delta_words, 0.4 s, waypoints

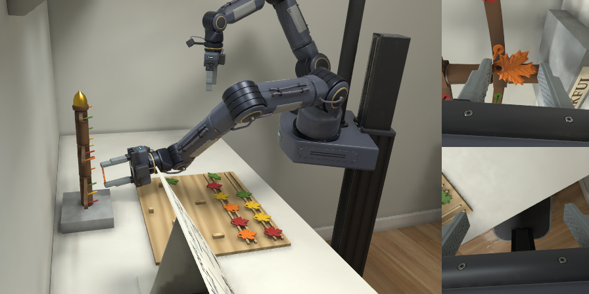R -16 305 1449, 0 100 0, 12 0 99, 110. L -297 495 1025, -88 12 -47, 11 99 3, 53. Base. Camera 591, 2 36 93, 100 -6 0

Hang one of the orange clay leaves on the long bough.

R right 0 tipaway 0 L left 8 up 3 near 4 tipaway 0 close 6 B501500500
